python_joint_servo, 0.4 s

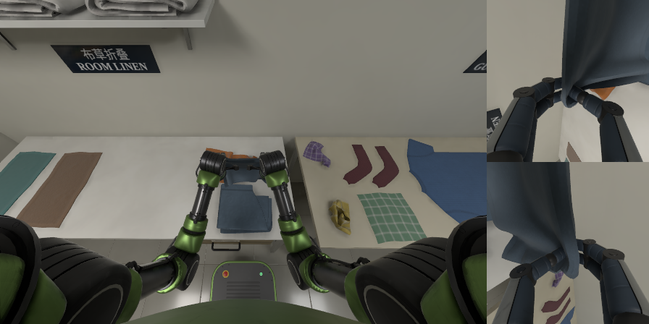R joints -19 4 116 -5 -106 17, 586 -103 1131, 82 0 -57, 57 0 82, 4, tips 0 -10 142, 12 11 145, -12 12 145. L joints -18 4 116 -5 -105 16, 585 100 1131, 82 0 -57, -57 0 -82, 0, tips 0 7 141, 12 -8 144, -12 -9 144. Torso joints 807. Base. Head 0 55. Camera 105 -6 1803, 57 0 -82, 0 -100 0
right.servo_j([-0.326, 0.075, 2.022, -0.088, -1.842, 0.293])
right.gripper.move(0.004)
right.move_thumb(0.000, -0.010, 0.142)
right.move_index(0.012, 0.011, 0.145)
right.move_middle(-0.012, 0.012, 0.145)
left.servo_j([-0.314, 0.070, 2.027, -0.084, -1.841, 0.285])
left.gripper.move(0.000)
left.move_thumb(0.000, 0.007, 0.141)
left.move_index(0.012, -0.008, 0.144)
left.move_middle(-0.012, -0.009, 0.144)
torso.move(0.807)
base.move(0.000, 0.000, 0.000)
head.move(0.000, 0.959)

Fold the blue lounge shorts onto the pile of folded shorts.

right.servo_j([-0.322, 0.071, 2.027, -0.086, -1.841, 0.291])
right.gripper.move(0.000)
right.move_thumb(0.000, 0.013, 0.129)
right.move_index(0.012, -0.007, 0.136)
right.move_middle(-0.012, -0.008, 0.136)
left.servo_j([-0.320, 0.070, 2.029, -0.087, -1.842, 0.288])
left.move_thumb(0.000, -0.013, 0.130)
left.move_index(0.012, 0.009, 0.136)
left.move_middle(-0.012, 0.008, 0.136)
base.move(-0.001, -0.002, 0.000)
head.move(-0.002, 0.958)
